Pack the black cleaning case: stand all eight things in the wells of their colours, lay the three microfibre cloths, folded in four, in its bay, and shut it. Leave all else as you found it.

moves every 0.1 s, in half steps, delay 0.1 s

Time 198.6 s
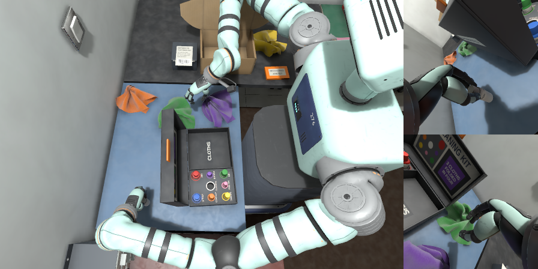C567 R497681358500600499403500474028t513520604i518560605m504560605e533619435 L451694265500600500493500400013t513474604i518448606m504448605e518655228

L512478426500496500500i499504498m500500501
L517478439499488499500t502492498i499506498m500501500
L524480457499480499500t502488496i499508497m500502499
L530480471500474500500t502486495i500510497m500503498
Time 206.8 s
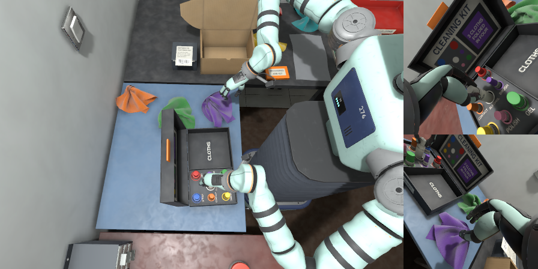C567 R530681363500600500403500474028t513520604i518560605m504560605e566619440 L509694282500600500600500491012t513473604i518449605m504448605e570666216

L503516500t501487496i499510496m500505498
L504516498t502483495i499513496m500507498
Lt502483494i499513495
hold
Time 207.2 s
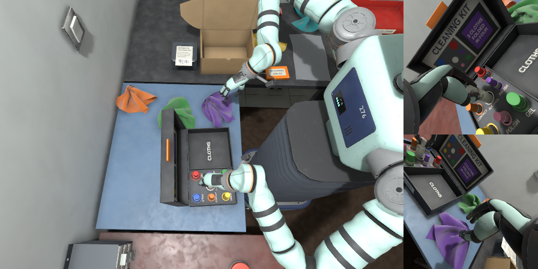C567 R530681363500600499403500474028t513520604i518560605m504560605e566619440 L509694282499600500600501491012t513472604i517449605m503447605e570666217

Lt502485495
Lt502487496i500512496m501507498
Lt502488497i500511497
Lt502489497m501506498
Lt502490497i499510496
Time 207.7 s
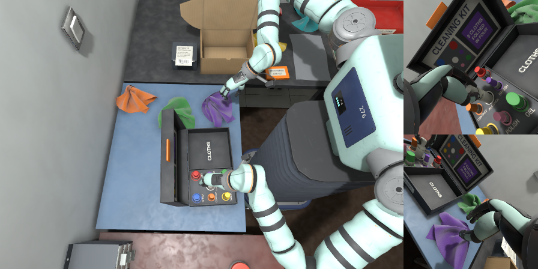C567 R530681363500600499403500474028t513520604i518560605m504560605e566619440 L509694282499600500600501491011t512472604i518449605m503446606e571666217

L504510498t502493498i499508497m500505498
L504506498t502496499i499507498
L503502497t501497499i499506498m500504499
L503498497t502495499m501505498
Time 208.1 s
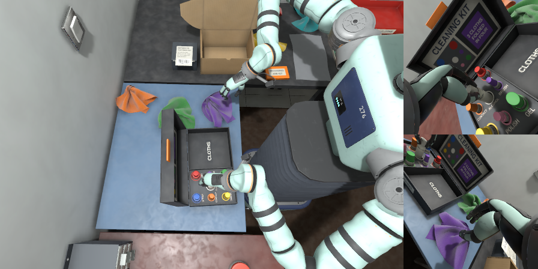C567 R530681363500600500403500474028t513520604i518560605m504560605e566619440 L509694282499600500600501491012t513472604i518449605m503446606e570666217

L503496500
Lm500503499
L501500501t501492498
Lt500492498
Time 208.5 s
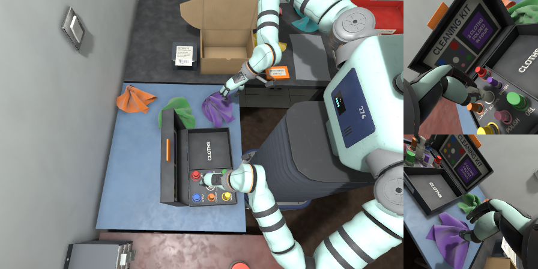C567 R530681363500600500403500474028t513520604i518560605m504560605e566619440 L509693282500600500600500491013t514474604i517450605m504448605e570666216

L501502501
Lt500494499i500504499
Lt500495499i500503499m501502500
Lm501501500
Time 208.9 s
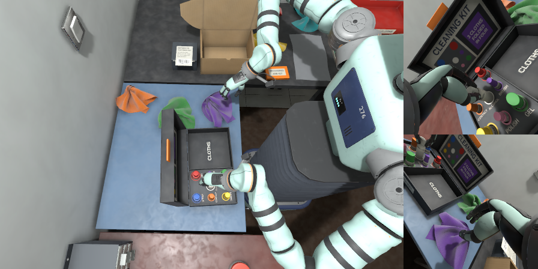C567 R530681363500600500403500474028t513520604i518560605m504560605e566619440 L509693282500600500600500491012t513474605i517450605m503448605e570666217

Lt500496499i500502499
Lt499497499
Lt499498499i500501499m500501499
Li500501500
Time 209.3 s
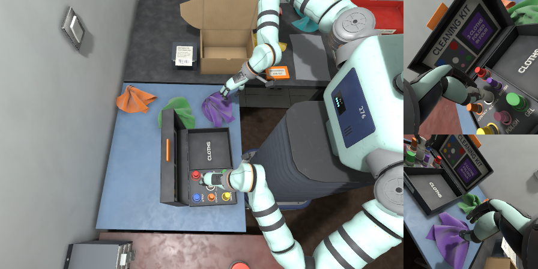C567 R530681363500600500403500474028t513520604i518560605m504560605e566619440 L509693282500600500600500491013t513474605i518450605m504448606e570666217

hold
Lt501493498i500503499m500502499
L501504499t501489497i499506498m500504499
L501506499
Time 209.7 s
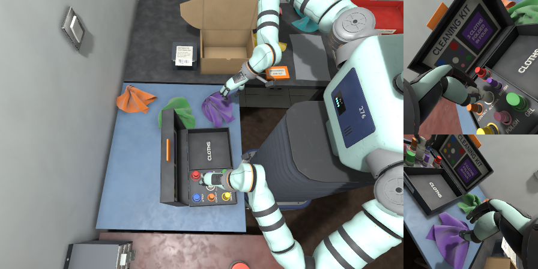C567 R530681363500600500403500474028t513520604i518560605m504560605e566619440 L509693282500600500600500491014t513475604i518449605m504448605e570666217

L503508500t501489497i499506498
L503508500m500505498
L503510500i500507498
Lt501491497i500506498
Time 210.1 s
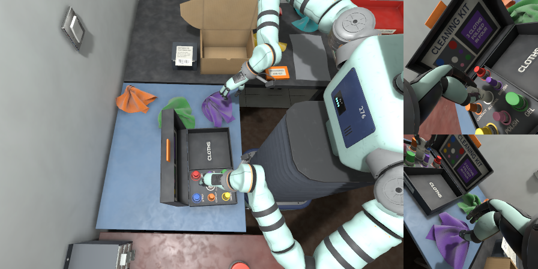C567 R530681363500600500403500474028t513520604i518560605m504560605e566619440 L509695282500600500600500491012t513473604i517450605m503447606e570666217

L501504499t501492498i500505499m500504498
Lt500493499i500504499
L503502500
Lt500494499m501503499
